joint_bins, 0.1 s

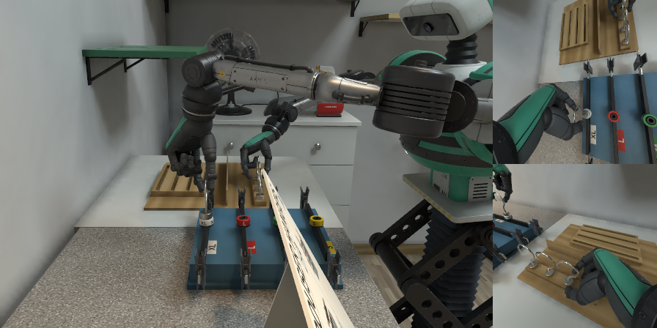R joints 72 77 -82 119 81 -31 46, 472 -168 45, -7 57 -82, 99 12 0, 17, tips 15 24 124, 15 69 126, 7 44 74, -10 40 66, -21 39 60. L joints 105 33 -95 63 104 -80 -27, 596 187 146, -20 29 -94, -52 78 35, 12, tips 15 -28 124, 16 -65 125, 7 -44 74, -10 -41 65, -22 -39 59. Torso joints 274. Base. Camera 553 927 421, -4 -95 -30, -100 4 2

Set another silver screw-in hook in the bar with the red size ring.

127 127 127 128 125 129 130 33 128 126 128 128 130 128 128 128 128 128 128 128 128 128 128 132 129 120 131 129 133 143 34 128 128 128 128 128 128 128 128 128 128 128 128 128 128 128 128 128 128 128
